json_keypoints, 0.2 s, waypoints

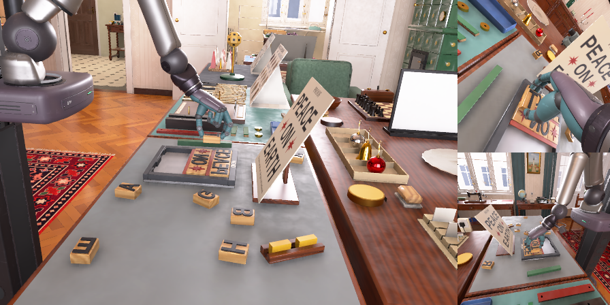R 494 157 80, 1 -8 -100, 100 4 1, 47, tips 15 16 124, 23 77 125, 7 77 125, -10 42 56, -22 41 52. Base. Camera 580 -901 434, -3 93 -36, 100 5 5
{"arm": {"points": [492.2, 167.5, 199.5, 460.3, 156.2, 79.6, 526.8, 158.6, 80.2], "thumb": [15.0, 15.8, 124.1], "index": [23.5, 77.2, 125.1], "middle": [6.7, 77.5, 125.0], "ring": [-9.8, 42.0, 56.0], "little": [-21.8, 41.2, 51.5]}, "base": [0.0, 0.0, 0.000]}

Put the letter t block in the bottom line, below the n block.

{"arm": {"points": [428.4, 128.4, 197.8, 402.6, 118.1, 78.2, 454.7, 119.1, 78.3], "thumb": [16.0, 27.8, 122.2], "index": [22.9, 70.7, 124.4], "middle": [6.6, 72.1, 124.0], "ring": [-9.9, 42.2, 55.6], "little": [-21.1, 40.4, 52.4]}, "base": [-0.1, -0.1, 0.000]}
